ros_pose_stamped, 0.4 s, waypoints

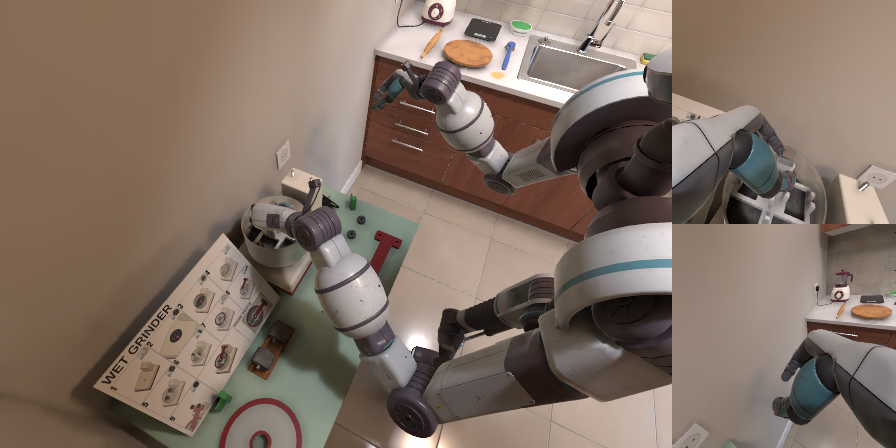R 559 -464 369, 63 10 -77, 17 -99 1, 17, tips 21 32 153, 23 84 155, 8 55 93. L 720 -2 266, 29 -64 -71, -91 -41 0, 14, tips 22 -35 153, 23 -83 155, 9 -55 79. Base. Camera 384 512 1030, 16 -56 -81, -94 -34 4
right_pose: {position: {x: 0.5591, y: -0.4643, z: 0.3695}, orientation: {x: -0.936, y: -0.080, z: -0.341, w: 0.025}}
right_gripper: {position: 0.0170}
right_thumb: {thumb_x: 0.0211, thumb_y: 0.0321, thumb_z: 0.1528}
right_index: {index_x: 0.0228, index_y: 0.0842, index_z: 0.1549}
right_middle: {middle_x: 0.0081, middle_y: 0.0549, middle_z: 0.0926}
left_pose: {position: {x: 0.7196, y: -0.0020, z: 0.2656}, orientation: {x: 0.776, y: -0.503, z: 0.320, w: 0.205}}
left_gripper: {position: 0.0141}
left_thumb: {thumb_x: 0.0219, thumb_y: -0.0346, thumb_z: 0.1534}
left_index: {index_x: 0.0228, index_y: -0.0829, index_z: 0.1546}
left_middle: {middle_x: 0.0090, middle_y: -0.0554, middle_z: 0.0787}
base: {forward: 0.0000, left: 0.0000, turn_left: 0.000}

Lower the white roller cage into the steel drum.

right_pose: {position: {x: 0.5591, y: -0.4643, z: 0.3701}, orientation: {x: -0.936, y: -0.084, z: -0.341, w: 0.026}}
right_thumb: {thumb_x: 0.0212, thumb_y: 0.0318, thumb_z: 0.1529}
right_index: {index_x: 0.0221, index_y: 0.0847, index_z: 0.1549}
right_middle: {middle_x: 0.0080, middle_y: 0.0551, middle_z: 0.0921}
left_pose: {position: {x: 0.7191, y: -0.0014, z: 0.2556}, orientation: {x: 0.774, y: -0.508, z: 0.318, w: 0.205}}
left_gripper: {position: 0.0000}
left_thumb: {thumb_x: 0.0238, thumb_y: -0.0508, thumb_z: 0.1493}
left_index: {index_x: 0.0250, index_y: -0.0677, index_z: 0.1507}
left_middle: {middle_x: 0.0091, middle_y: -0.0547, middle_z: 0.0792}
base: {forward: -0.0004, left: 0.0003, turn_left: 0.000}
